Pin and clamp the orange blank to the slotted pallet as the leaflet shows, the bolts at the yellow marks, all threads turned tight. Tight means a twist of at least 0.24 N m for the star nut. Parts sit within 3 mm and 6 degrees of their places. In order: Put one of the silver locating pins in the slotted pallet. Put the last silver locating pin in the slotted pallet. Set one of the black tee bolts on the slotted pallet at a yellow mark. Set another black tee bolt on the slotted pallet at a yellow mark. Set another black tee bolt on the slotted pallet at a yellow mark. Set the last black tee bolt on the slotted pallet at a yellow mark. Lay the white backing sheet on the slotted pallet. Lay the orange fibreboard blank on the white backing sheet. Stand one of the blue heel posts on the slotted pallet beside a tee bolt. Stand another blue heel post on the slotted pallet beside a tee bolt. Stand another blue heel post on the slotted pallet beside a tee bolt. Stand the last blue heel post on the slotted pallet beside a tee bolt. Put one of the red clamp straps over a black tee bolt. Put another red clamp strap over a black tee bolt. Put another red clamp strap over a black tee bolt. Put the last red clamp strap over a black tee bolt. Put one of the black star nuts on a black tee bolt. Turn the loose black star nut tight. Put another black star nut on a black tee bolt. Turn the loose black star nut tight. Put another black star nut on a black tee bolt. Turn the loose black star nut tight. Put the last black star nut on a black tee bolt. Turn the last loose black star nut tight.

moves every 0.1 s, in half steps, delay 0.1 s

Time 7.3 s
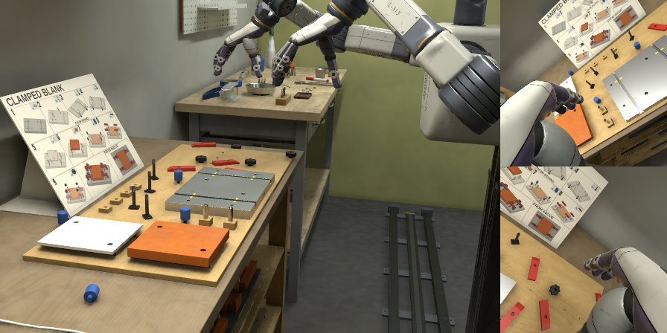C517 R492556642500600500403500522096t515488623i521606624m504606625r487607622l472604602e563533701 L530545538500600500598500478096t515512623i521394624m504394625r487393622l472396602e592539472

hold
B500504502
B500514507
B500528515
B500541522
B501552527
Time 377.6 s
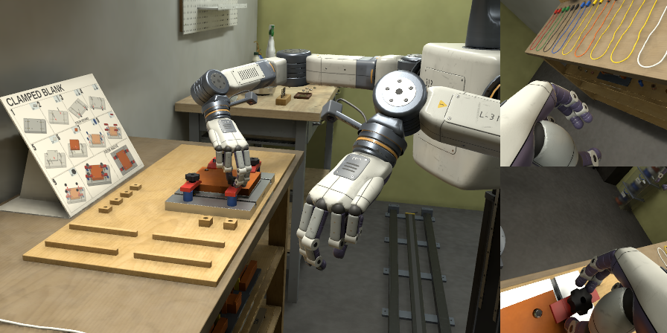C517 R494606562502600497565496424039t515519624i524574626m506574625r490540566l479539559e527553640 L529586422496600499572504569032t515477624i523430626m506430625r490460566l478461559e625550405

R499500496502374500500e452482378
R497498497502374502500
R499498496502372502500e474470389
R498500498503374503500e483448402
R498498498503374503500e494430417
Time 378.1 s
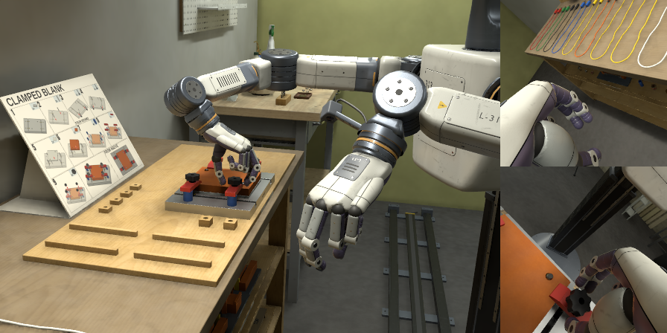C517 R494606562504600499597496524039t515519624i524574625m506574625r490540566l479539559e519547613 L529586422496600499572504569032t515477624i523430626m506430625r490460566l478461559e625551405

R498496500503386503500e500438438
R500498502503414503500
R498498502503448503500t500508500i500491500m500492500
R498500502502478502500t500505500i500497500m500497500
Rt500500501i500498500m500499500
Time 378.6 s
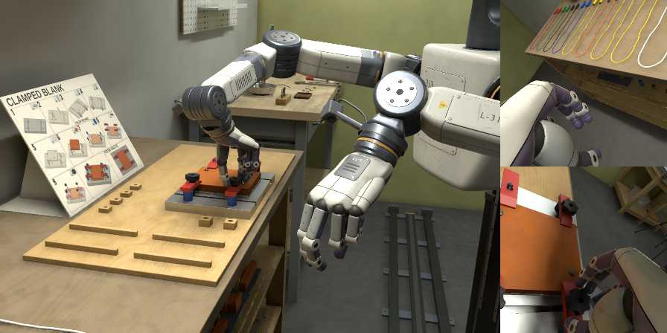C517 R494606562502600502563497577031t515524624i524569626m506570625r490540566l479539559e519539605 L529586422496600499572504569032t515477624i523430626m506430625r490460566l478461559e625550405

Rt500498500i500499500m500498500
Rt501515497i499490498m500491498r500500499l500500499
Rt503532489i498482495m499483494r500500497l500500497
Rt505541482i497478492m499480491l501500497
Rr500500497
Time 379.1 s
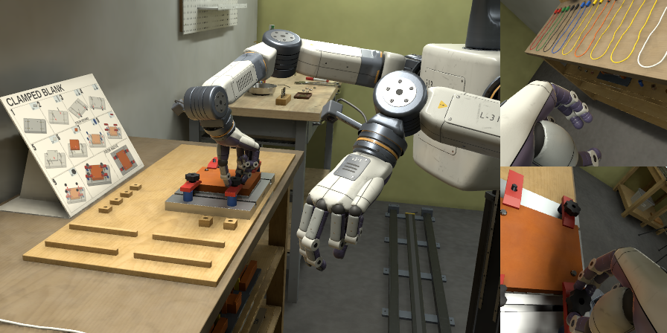C517 R494606562502600502563497577025t515527624i524567625m506567625r491540564l479540557e519539605 L530586422496600499572504569032t515477624i523430626m506430625r490460566l478461559e625550405

Rt505539482i497477492m499479491r500500497l501501498
Rl500500498
Rt504537483m500480491r500500497l500500498
Rt504535485i496479492m501483492r500500497l500500498
Rt503531488i496482494m501485494l500501498
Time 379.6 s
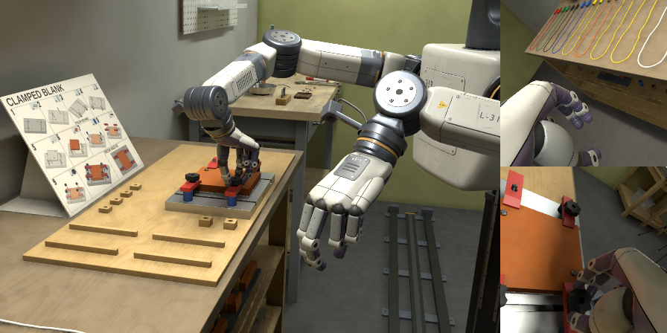C517 R494606562502600502563497577024t515527624i525566625m505566625r491540560l479540554e519539605 L530586422496600499572504569032t515477624i523430626m506430625r490460566l478461559e625550405

Rt502527490i497484495m500487495r499501497l500501498
R500500500500534500500t502525491i498485495m501488495l500501498
R500500502500582500500t502524492m501489495e498516518
R499502504500614500500t502523493i497486496m501489496r500501499l500501499
R499500504500624500500i497487496e505512561
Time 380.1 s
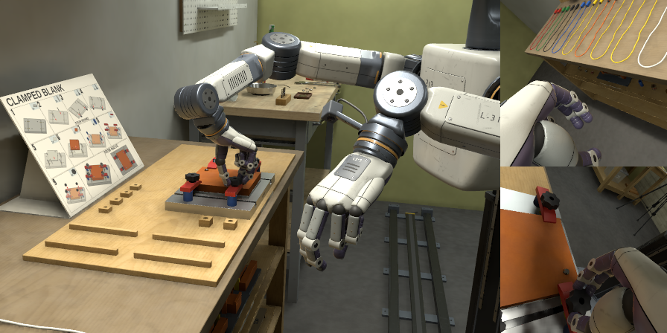C517 R494606562503600502591497541025t513526624i525566625m506566625r490541557l478541551e519541609 L530586422496600499572504569032t515477624i523430626m506430625r490460566l478461559e625550405

R499500504498626500500t504525492i497486496m500488495r500502499
R500500502498626500500t505527491m499487495e519500597
R502500502498626500500t506529490i497485495m499486494
R502500502498626500500t506531489i497484495m499485494e541492618
R502500502498626500500t506532488i497483494
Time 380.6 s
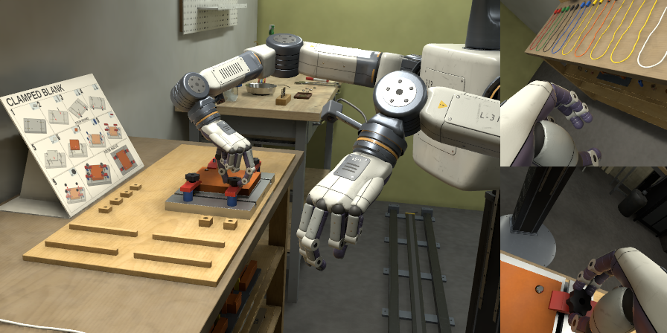C517 R494606562503600499578497438025t514526624i524566625m506566625r490543556l478542551e524542632 L530586422496600499572504569032t515477624i523430626m506430625r490460566l478461559e625550405

R502500502498626502500t506531488e556480607
R502500502498620502500
R502500500498608502500t506530489e551456565
R502500500498594502500
R502500500498572502500
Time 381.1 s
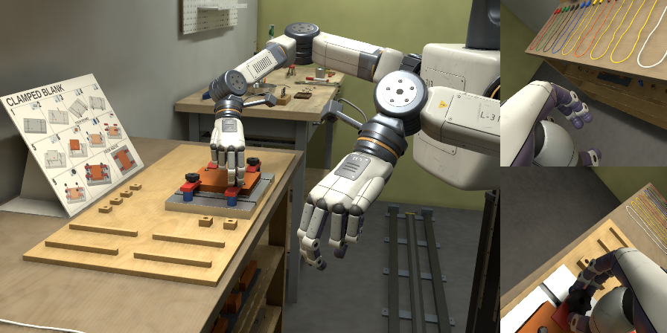C517 R494606562500600497484497401025t515526624i524566625m506566625r490543556l478542551e537533651 L530586422496600499572504569032t515477624i523430626m506430625r490460566l478461559e625550405

R502500500498550502500t505528490i497484495m500487495e517444498
R500500500500540500500
R500500498500538500500t505527491
R500500498500538500500m500488495e506432464
R502500500500538500500t504526491i497485495e505448470
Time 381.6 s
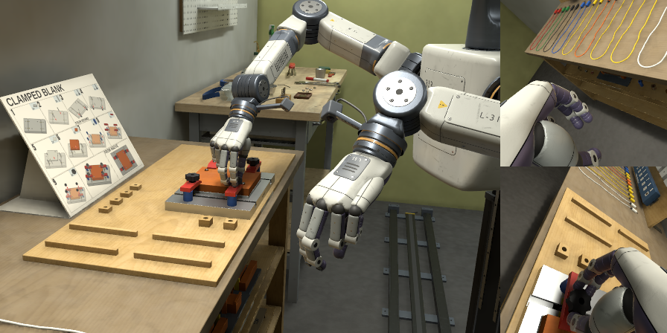C517 R494606562499600497454497411025t515526624i524566626m506566625r490543556l478542551e540518647 L530586422496600499572504569032t515477624i523430626m506430625r490460566l478461559e625550405

R502500500500540500500e503478488
R502502500500542500500e500514510
R500502500500546500500e495544523
R500500500500548500500e490556524
R500500500500548500500t505527490i497484494m500487495e488556518
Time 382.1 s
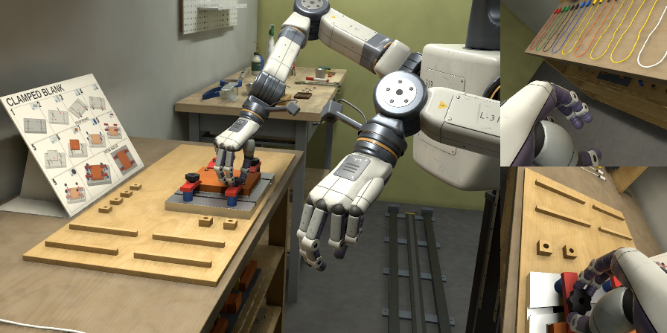C517 R495606562498600498425497434025t515526624i524566626m506566625r490543556l478542551e539521649 L530586422496600499572504569032t515477624i523430626m506430625r490460566l478461559e625550405

R500500500500552500500e483556504
R500500500500574500500
R500500500500598500500t504530489i498482494m500486494
R500500498500616500500t504531488e444498401
R499500496502620500500
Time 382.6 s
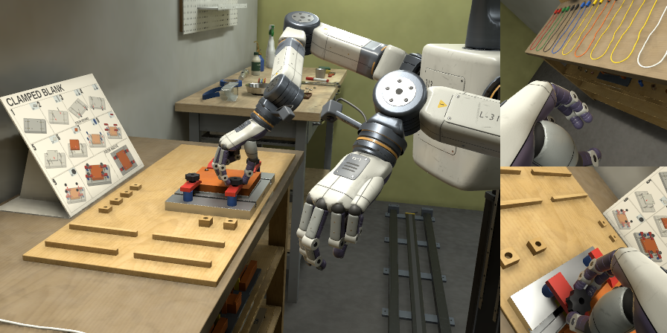C517 R494606562497600499401497510025t516526624i524566625m506566625r490543556l478542551e531529641 L530586422496600499572504569032t515477624i523430626m506430625r490460566l478461559e625550405

R501500496502594500500e459494400
R500500498502560500500t503525492i497485496m500488496
R502500500502530500500t501510498i499494499m500495499
Rt500499500i500501500m500501500
R500500500500502498500t501497500i500503500m500503500
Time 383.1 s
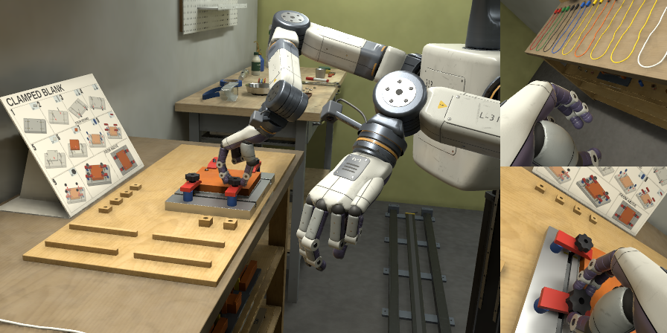C517 R495606562496600502412496547027t515525624i525567626m506567625r490543556l478542551e525528626 L530586422496600499572504569032t515477624i523430626m506430625r490460566l478461559e625550405

Rt501495500i500505500m500505500
Rt501494500i499507500m500507500r500498503l500500502
Rt500495500i499505500r500498506l501498505
Rt499498500i499502500m501502500r500498506l500499503
R500500500500494500500r500500503l501498505
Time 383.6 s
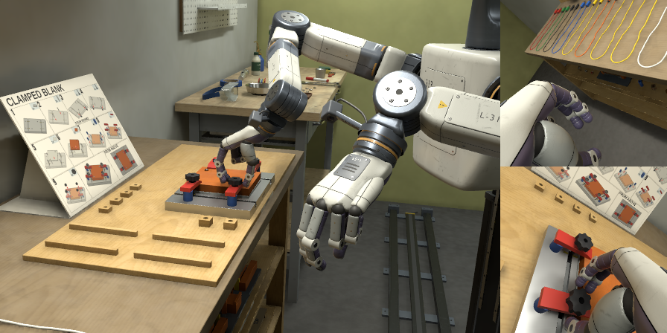C517 R494606562497600502412497547040t515519624i524574626m506574625r490540561l479540555e525528626 L530586422496600499572504569032t515477624i523430626m506430625r490460566l478461559e625550405

R500500500500456500500r500500502l500499504
R500502500500410500500t500501500r500500502e534500586
R501500504500382500500r500499503
R503500505500376500500r500500502l501500501e559508612
R501500504498392502500r500500502
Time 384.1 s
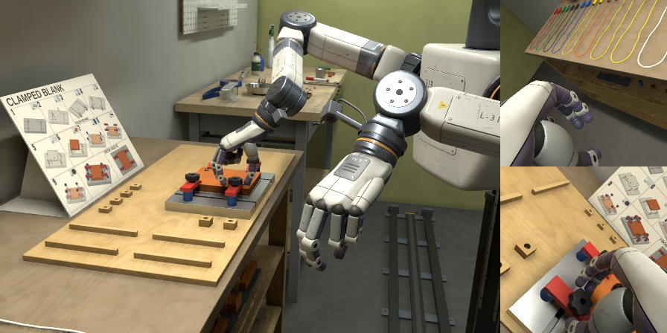C517 R495606562497600500403497477039t515520624i524574626m507574625r490540565l478539559e533529645 L530586422496600499572504569032t515477624i523430626m506430625r490460566l478461559e625550405

R500500500498408500500e541490554
R500500500498422500500e527476525
R498498500498430500500
R498498502498438500500
R497498503498444502500e503522513
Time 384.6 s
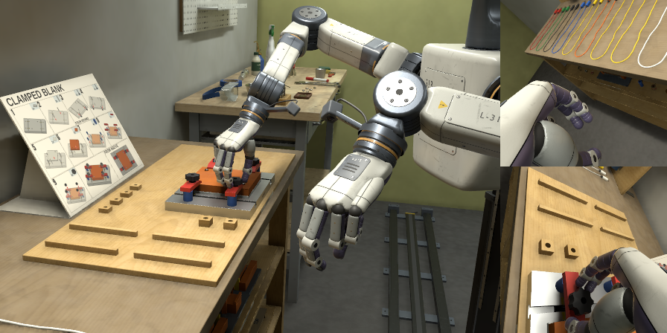C517 R495606562499600498440498420039t515520624i524574626m507574625r490540566l479539559e540525652 L530586422496600499572504569032t515477624i523430626m506430625r490460566l478461559e625550405

R496500501500446502500e499556522
R498502502500444500500e495576521
R498500500500436500500e489588512
R500498500498424500500e482594498
R500500502498416500500e472584477
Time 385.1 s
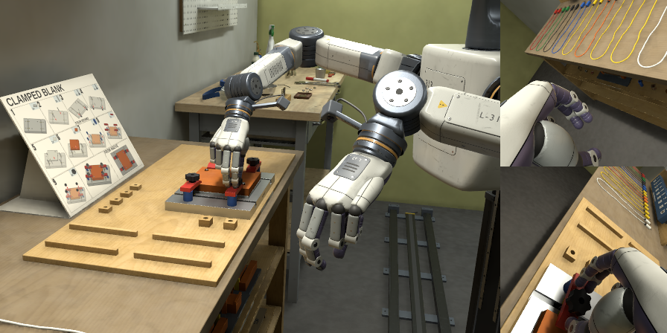C517 R494606562500600497489497401039t515520624i524574626m507574625r490540566l479539559e538543655 L530586422496600499572504569032t515477624i523430626m506430625r490460566l478461559e625550405

R498502500500402500500
R497502497500388500500
R497500495500376500500e438516396
R497500495500372500500
R499498496502372500500e449488380
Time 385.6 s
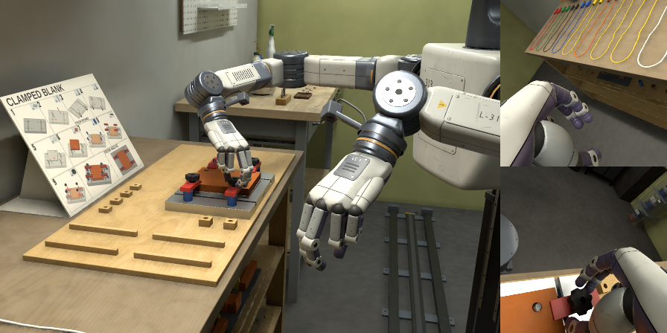C517 R494606562503600497576496435039t515520624i524574626m507574625r490540566l479539559e525553636 L529586422496600499572504569032t515477624i523430626m506430625r490460566l478461559e625550405

R500500498502374500500
R498498498502374502500e470478389
R498500498503374503500e480452397
R498498498503372503500e490434409
R498498498503376503500e499432430
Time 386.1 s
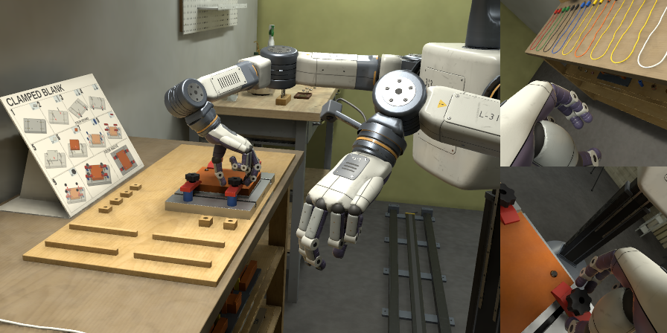C517 R494607561504600500587496548039t515520624i524574626m507574625r490540566l479539559e518545610 L530586422496600499572504569032t515477624i523430626m506430625r490460566l478461559e625550405

R498498500503402503500
R498496502503434503500t500503500i500495500m500496500
R499498504502466502500t500511500i500487500m500488500
R498500502t500511500m500488500
Rt500510500i500493499m500494499
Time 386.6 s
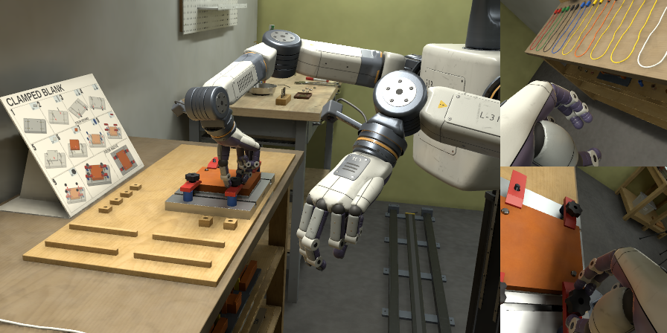C517 R494606562502600502560497580028t515524625i524567627m507566626r490540566l479539559e519539605 L530586422496600499572504569032t515477624i523430626m506430625r490460566l478461559e625550405

Rt501512497i499492497m499495497
Rt503528490i498485494m499488494r500500497l500500498
Rt505541481i496477491m499480490
Rt506541481i496476491r500500497l501500497
R500500500t506541481i496475491m499479491r500500497
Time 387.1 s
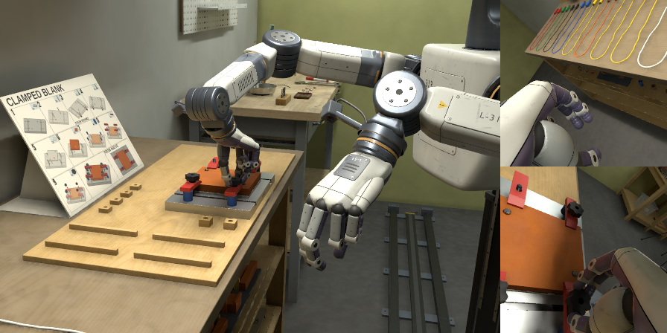C517 R494606562502600503560497580025t514527624i523567626m507566625r490540563l479539557e519539605 L530586422496600499572504569032t515477624i523430626m506430625r490460566l478461559e625550405

Rr500500497l501500498
Rm498479490l500500498
Rr500500497l500500498
R500500500500516500500t506539482m499480491l500500498e500500500
R500500500500558500500
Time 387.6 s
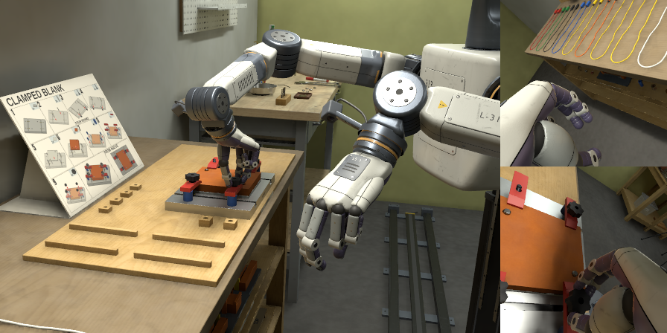C517 R494606562502600503563497577025t514527624i524567626m506566625r490540559l479540554e519539605 L530586422496600499572504569032t515477624i523430626m506430625r490460566l478461559e625550405

R500500500500596500500t506538483i497476491r500501498l500501498e499514522
R498502502500616500500
R498500502498618500500t506538484i496477492m497481492e506510563
R500500502498618500500t506537484i495478492r499501499l500501499
R500500502498616500500e520502595
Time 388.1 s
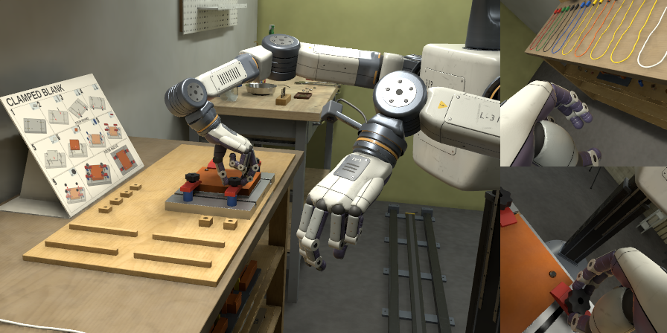C517 R494606562503600500600497495025t514526624i524566626m506566625r490541557l479541552e520542616 L530586422496600499572504569032t515477624i523430626m506430625r490460566l478461559e625551405

R502502502498618500500t507536485m500482492r499501499l500501499
R500500502498618500500e537490609
R500500502498618500500t506537484r500502499
R500502502500618502500e553478602
R502502502500618502500
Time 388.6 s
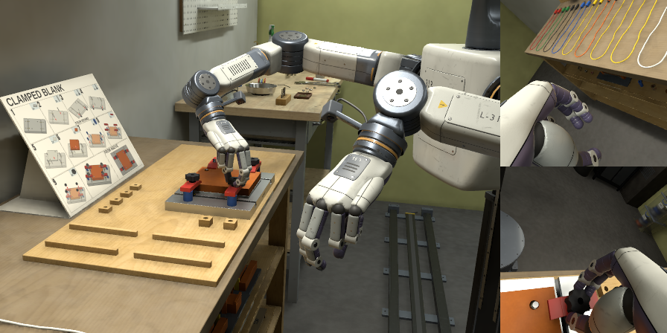C517 R494606562502600498547498412025t516526624i523567626m507565625r490543556l478542551e529540642 L530586422496600499572504569032t515477624i523430626m506430625r490460566l478461559e625550405

R502500502498612502500e553458572
R502500502498596502500
R502502500498582502500e531430515
R502502500500570502500
R502500500500558502500t504537484
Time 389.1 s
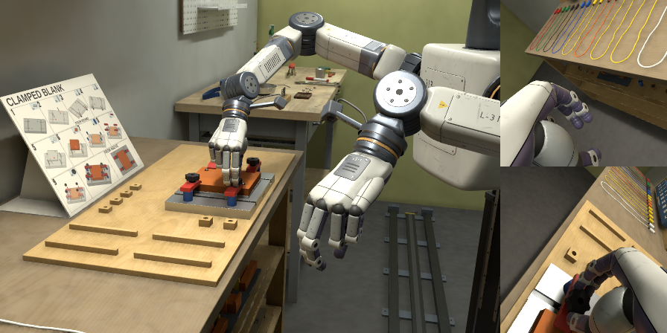C517 R494606562499600497464497407025t515526624i523566626m507565625r490543556l478542551e539525650 L530586422496600499572504569032t515477624i523430626m506430625r490460566l478461559e625550405

R502500500500546500500e510424465
R502502502500538500500e507456479
R502502502500538500500e503480488
R502502502500538500500e501506506
R500500502500538500500t509536485
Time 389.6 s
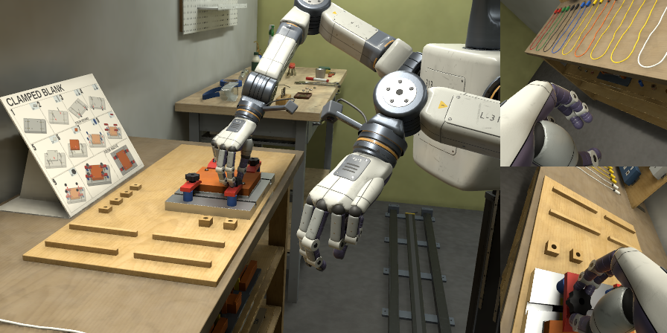C517 R494606562498600498435497424025t511527624i523566626m507567626r490543556l478542551e540515645 L530586422496600499572504569032t515477624i523430626m506430625r490460566l478461559e625550405

R500500502500526500500
R500500502500512500500
R500500502500504500500
hold
Rt511536485m498480491
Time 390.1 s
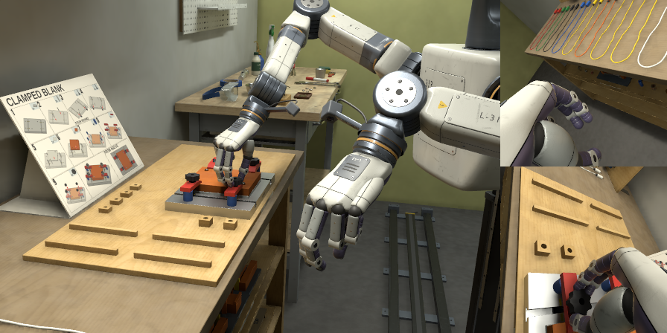C517 R494606562497600498429496430025t511526624i523566626m507567626r490543556l478542551e540518647 L530586422496600499572504569032t515477624i523430626m506430625r490460566l478461559e625550405

R500502502500518498500e495530513
R500502500500554498500e483566519
R500500502500582500500e472578504
R500500502500568502500t511537484
R500500500500534502500
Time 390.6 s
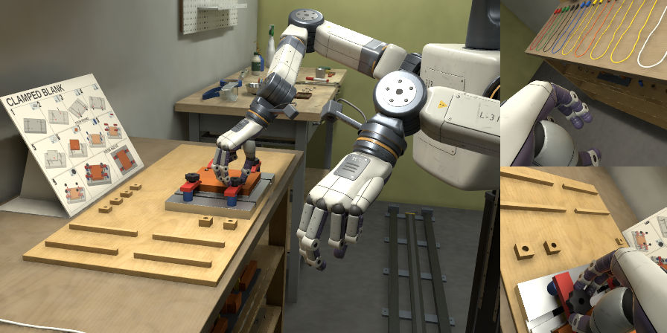C517 R494606562497600499407497464024t512526624i524566626m505565625r490543556l478542551e536529648 L529586422496600499572504569032t515477624i523430626m506430625r490460566l478461559e625550405

R500500500
hold
Rt513536484m500482492
R500500500500510500500
R500500500500536500500
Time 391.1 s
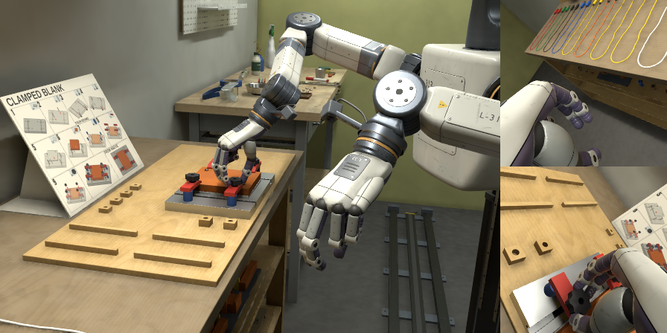C517 R494606562497600499405496469024t512527624i524566626m505565625r490543556l478542551e535529648 L530586422496600499572504569032t515477624i523430626m506430625r490460566l478461559e625550405

R500500500500548500500
R500500500502534500500
R500500500502514500500
R500500500500504500500
Rt515537484
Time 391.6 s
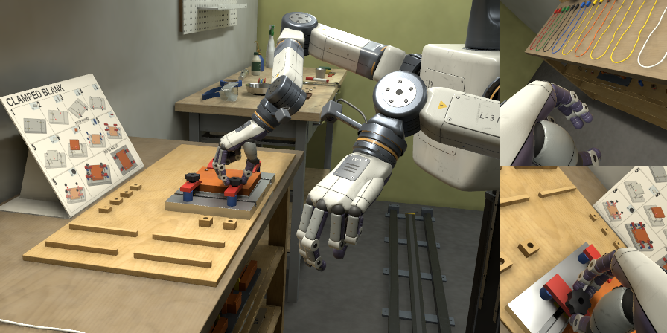C517 R494606562496600500401496490024t511527624i524566626m505565625r490543556l478542551e532529643 L530586422496600499572504569032t515477624i523430626m506430625r490460566l478461559e625550405

Rt513532487i497480493m500485493
Rt506514497i499492498m500494498
Rt500499500i500501500m500501500
Rt500497500i499503500m500503500
Rt500496500i499505500m500504500
Rt503493500i499509500m500509500r500498504l501498502
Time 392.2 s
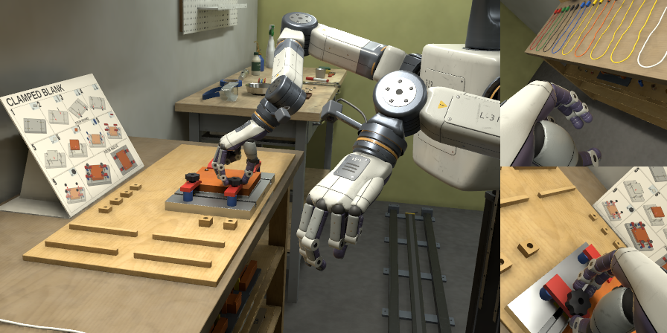C517 R494606562496600500401496490030t510523624i524569626m505568625r490543556l478542551e532529643 L530586422496600499572504569032t515477624i523430626m506430625r490460566l478461559e625550405

Rt504494500i499507499m501507500r500499504l501497503
Rt504497500i500503499m501504499r500498507l500499504
R500500500500498500500t502500500l500499503
R502500500500466500500i500499500m500499500r500500504
R502500498500426500500i500499500r500500502l500500502e534506557
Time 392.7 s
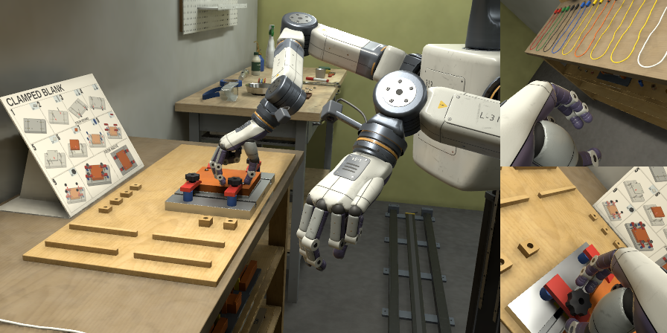C517 R494606562497600499402497483041t514519624i524575625m506574625r490541563l478539556e533530644 L530586422496600499572504569032t515477624i523430626m506430625r490460566l478461559e625550405

R502500502500412500500t501501500r500500502l501500502
R502500502500416500500e532482538
R500500502498424500500r500500502l501500502
R498498500498432500500l500500502
R496498499498442500500
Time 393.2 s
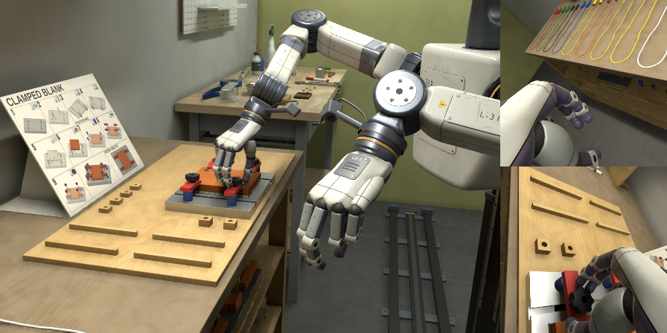C517 R495607562498600498436497423039t515520624i524574625m506574625r490541566l479539559e540527653 L530586422496600499572504569032t515477624i523430626m506430625r490460566l478461559e625550405

R496498501500446502500r500499500e501528513
R498500502500446502500e498560520
R500500502498452500500e496566518
R500498500498462500500t500503500i500497500m500496500
R500500498498476500500t500511500i500488500m500488500
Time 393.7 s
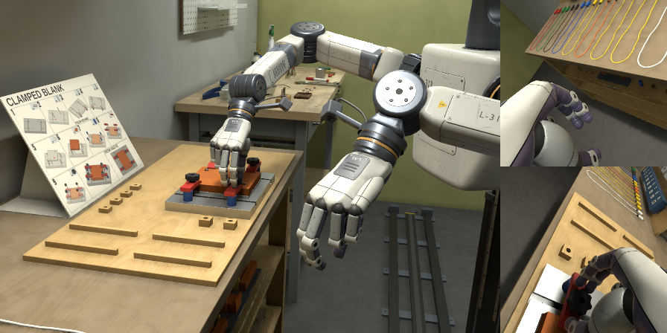C517 R494606562499600497473496404038t515520624i524573625m506573625r490540566l479539559e539537656 L529586422496600499572504569032t515477624i523430626m506430625r490460566l478461559e625550405

R500500498500488500500m500488500
Rt500510500i500493500m500495500
Rt501511497i499495498m500494497
Rt502527490i498488495m500487493r500500497l500501498
Rt504540481i497480492m499480489l501500497
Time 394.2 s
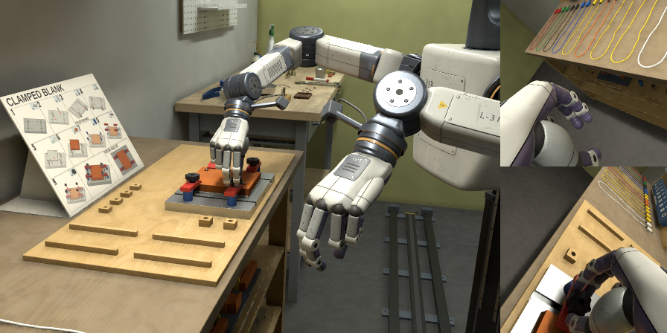C517 R494606562499600496478496403027t516526624i524567625m506567626r490540565l478539559e539538655 L530586422496600499572504569032t515477624i523430626m506430625r490460566l478461559e625550405

Rt504540482m499479490r500500497l501501497
Rt504540482i497478493m499478490r500500497l501501498
Rt503536485i497481494m501480492r500500497l501500498
Rt504539482i496479493m501478490l500500498
Rt504540481r500500497l500500498
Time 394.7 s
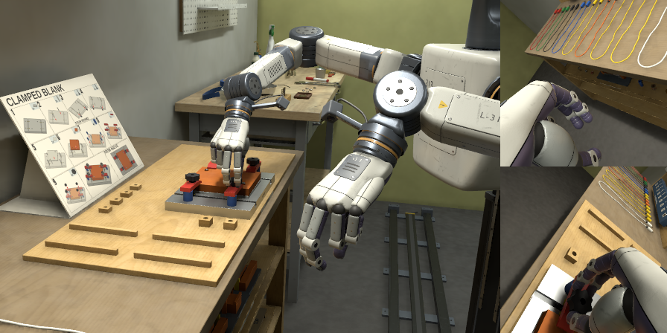C517 R494606562499600496478496403025t516527624i525566625m506567625r490540561l479540555e539538655 L530586422496600499572504569032t515477624i523430626m506430625r490460566l478461559e625550405

Rt503535485i497482493m499480491l500500498
Rt502531488i498484495m499483493r500501497l500501498
R500500502l500501498
Rt501529489i497486495l500501498
Rr499501499
Ri496485495l500501499
Rr500501499
Rt502532487i497483494m500481492r500502499
Rt503536484i497480493m499479491
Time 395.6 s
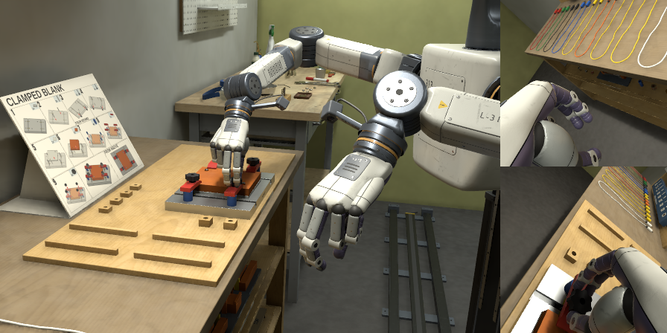C517 R494606562499600496478496403025t516527624i524567625m506567626r490542556l478542551e539538655 L530586422496600499572504569032t515477624i523430626m506430625r490460566l478461559e625550405

R498502502500510500500t503540482i497478492m499478490
R498502502502530500500t502536484i497480493m499479491e506466499
R498502502502550500500t504539481i496479492m500477489
R498502502500558500500e508466500
R497500503498546500500
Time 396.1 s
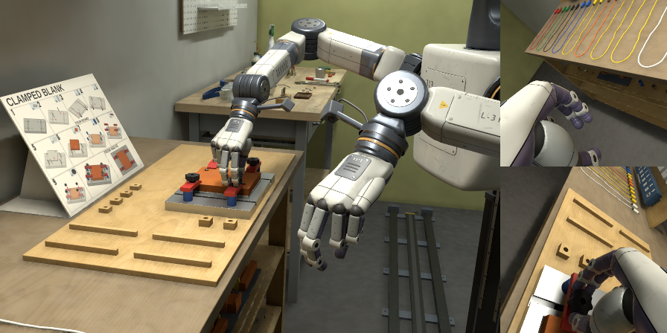C517 R495606562499600497452497413024t510527623i524564625m506568626r490543556l478542551e540532655 L530586422496600499572504569032t515477624i523430626m506430625r490460566l478461559e625550405

R495500505500524500500t511540482i497481493
hold
hold
Rt514539482
R495500503500506500500
R497500503500524500500e500506502
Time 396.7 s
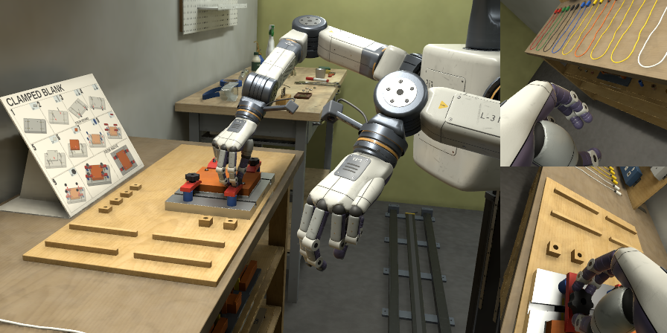C517 R495606562498600497443497418023t509528623i526564625m505567626r490543556l478542551e540532655 L530586422496600499572504569032t515477624i523430626m506430625r490460566l478461559e625551405

R497500503500536500500t514540482i495481493
R495500503500530502500
Rt516539481
hold
Rt518539481
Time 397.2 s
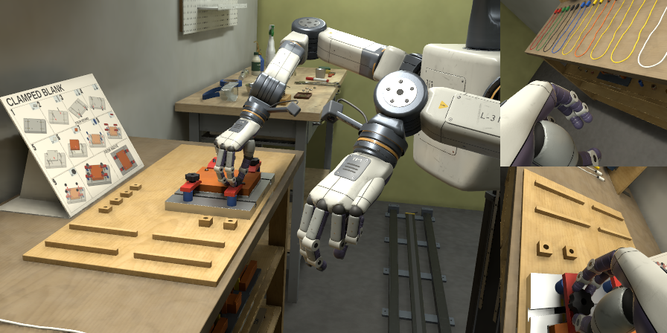C517 R495606562497600497430496429023t508528623i525564625m506567626r490543556l478542551e540533655 L530586422496600499572504569032t515477624i523430626m506430625r490460566l478461559e625550405

hold
hold
Rt517539481i495480492
hold
hold
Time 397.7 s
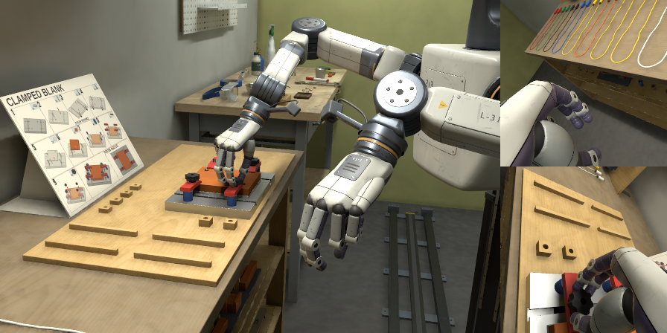C517 R495606562497600497430496429024t512527623i525565625m505567626r490543556l478542551e540533655 L530586422496600499572504569032t515477624i523430626m506430625r490460566l478461559e625550405

Rt509524492i498488496m500486494
Rt498503500i500498500m500499500
Rt497498500i501501500m500502500
Rt498497500i500504500m500504500
Rt500492499i500508499m500508499r500499502l500499501
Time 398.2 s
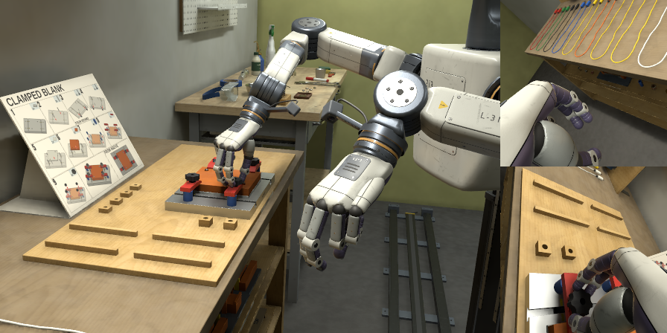C517 R494606562497600497429496429029t512524624i525567625m505569626r490543556l478542551e540533655 L530586422496600499572504569032t515477624i523430626m506430625r490460566l478461559e625550405

Rt502493500i499508500r500498504l501498503
Rt502496500i498507500m501503500r500499503l501498506
Rt502500501i499502501m501499500r500499506l500499503
R502500500502490498500i499499500l500499502
R502500500502466498500r500499505l500500502
